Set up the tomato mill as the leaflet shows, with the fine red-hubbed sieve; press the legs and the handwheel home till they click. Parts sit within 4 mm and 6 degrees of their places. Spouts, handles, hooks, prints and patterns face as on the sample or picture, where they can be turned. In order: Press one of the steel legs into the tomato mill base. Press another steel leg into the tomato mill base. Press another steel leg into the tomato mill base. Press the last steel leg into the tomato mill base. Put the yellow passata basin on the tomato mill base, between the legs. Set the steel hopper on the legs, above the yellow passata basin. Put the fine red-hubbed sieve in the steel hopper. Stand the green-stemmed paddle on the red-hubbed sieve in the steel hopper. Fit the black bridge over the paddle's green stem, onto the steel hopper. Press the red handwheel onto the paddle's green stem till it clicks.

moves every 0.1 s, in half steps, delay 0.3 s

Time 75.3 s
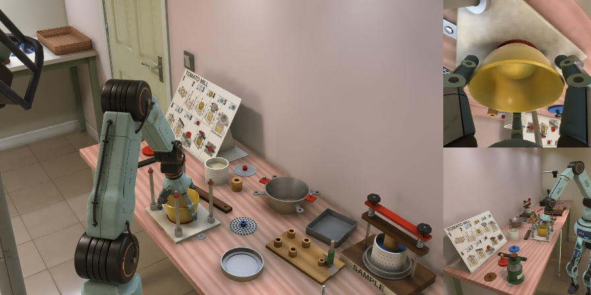C529 R469744588511596524442486581136t500423647i566538647m434538647e446618520

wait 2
R500484500
R500464500
R500442500
R500422500
R501404501
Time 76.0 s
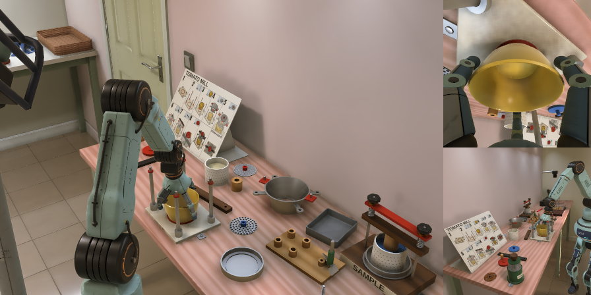C529 R469743588511596524442486581134t500425647i565537646m435538647e446617519

R501396501
R504394501
R510396501
R531408497500502500500
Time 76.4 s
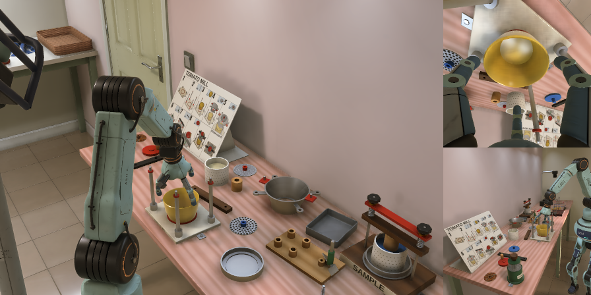C529 R469727588511596524442486580134t500425647i565538646m435538647e443611509

R555426495501504499500
R580462492506506497500
R596500490506508497500
R588530490506506497500
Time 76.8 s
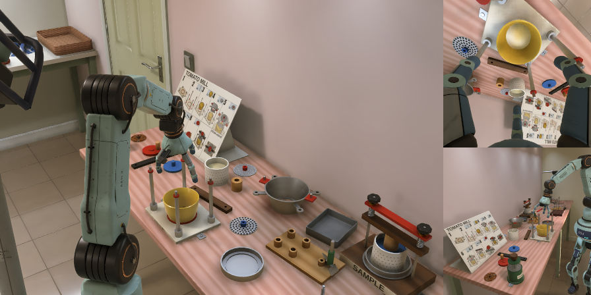C529 R474702588511596525443486581134t500425647i565538646m435538647e441606498

R569546492506506497500
R548544494
R530532495
R514518497
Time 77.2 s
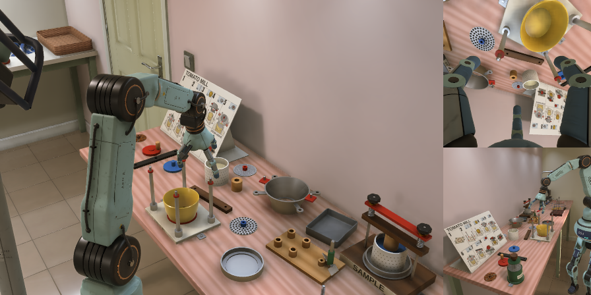C529 R491702586513595527446484583134t500425647i565538646m435538647e445607499

R504506499501502499500
hold
hold
B501500500
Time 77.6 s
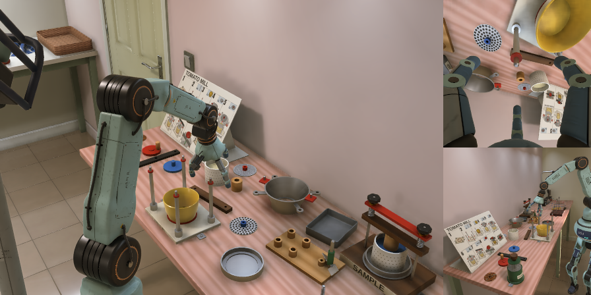C529 R498710585515595529447483583134t500425647i565538646m435538647e449609503

B509496500
B522489499
B535483499
B542480499
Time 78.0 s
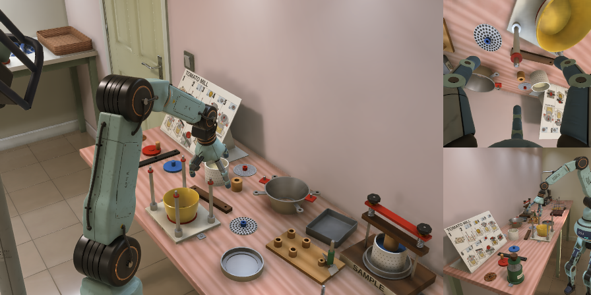C529 R498709586515594529448483584134t500425647i565538646m435538647e449609504

B541481499
B533485499
B519491499
hold
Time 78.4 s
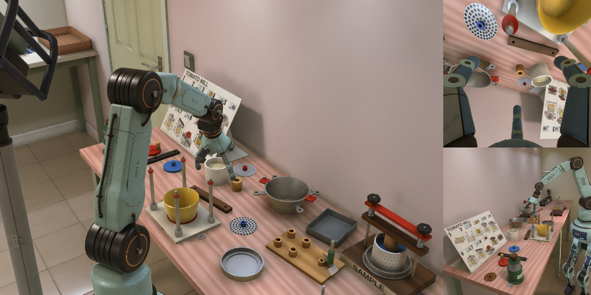C529 R503710599515594529448483584134t500425647i565538646m435538647e454609516

hold
hold
hold
hold
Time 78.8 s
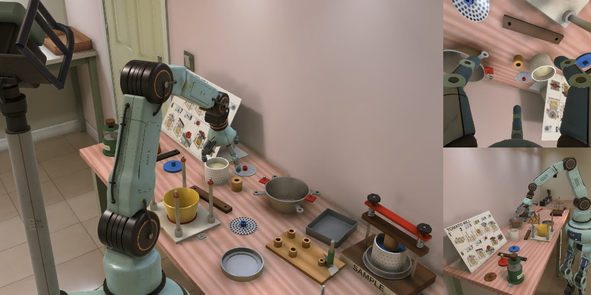C529 R507710610515595529448483584134t500425647i565538646m435538647e457609526

R501502501
hold
hold
hold
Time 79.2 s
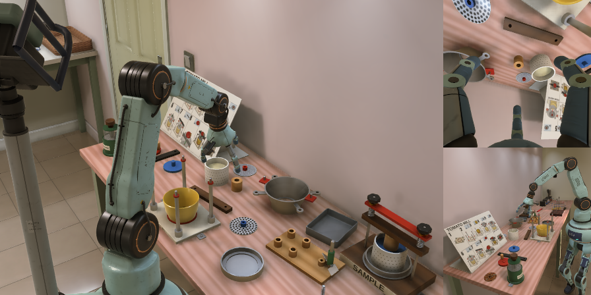C529 R507709609515594529448483584134t500425647i565538646m435538647e457609526

R514504500499500501500
R530510498497502503500
R551518496494504503500
R568524493492504503500
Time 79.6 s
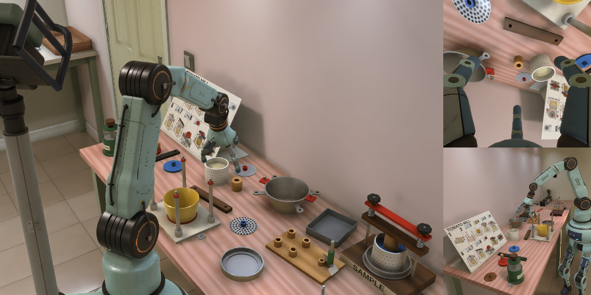C529 R507709609516594529448483584134t500425647i565538646m435538647e457609526

R582528493490506504500
R593530490489506506500
R597532491489506506500
R597532491489508506500
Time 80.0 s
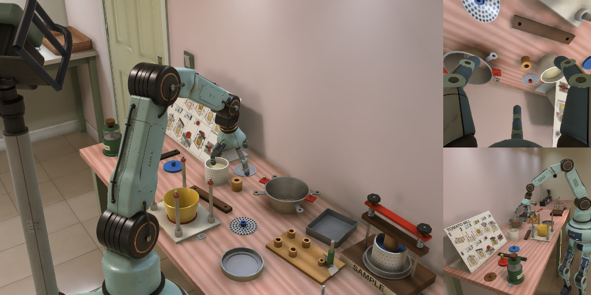C529 R519714608513596524451486586134t500425647i565538646m435538647e466614533

R595532491487508507500
R593532493485506510500
R586530494485506510500
R578526494486506509500
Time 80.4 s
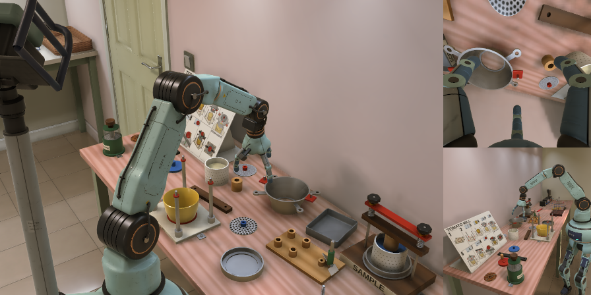C529 R538720606510598516456490589134t500425647i565538646m435538647e478622539

R557518496489504506500
R537512497493502504500
R517506497496500501500
R504502499
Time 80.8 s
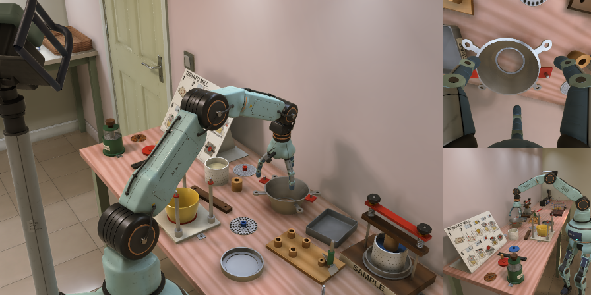C529 R558726604501600503461498592134t500425647i565538646m435538647e496641547

R500500500500500500500
hold
hold
Rm499500500
